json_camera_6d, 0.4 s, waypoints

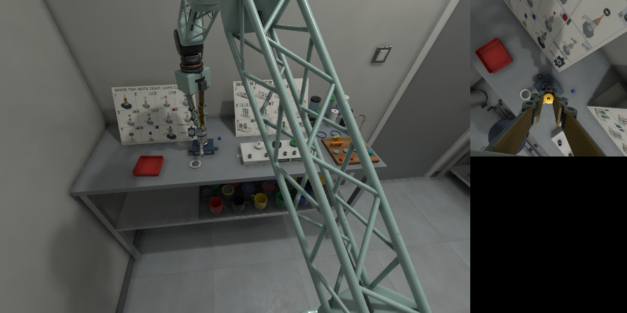R -169 -171 974, 0 72 69, 64 -53 55, 25. Camera 737, 0 -72 -69
{"arm": {"position": [-0.169, -0.171, 0.974], "rotation": [-0.768, -0.442, 0.463, 0.640, -0.532, 0.555], "gripper": 0.025}}

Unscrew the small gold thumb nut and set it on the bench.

{"arm": {"position": [-0.168, -0.172, 0.973], "rotation": [-1.000, -0.017, 0.018, 0.025, -0.691, 0.722], "gripper": 0.000}}
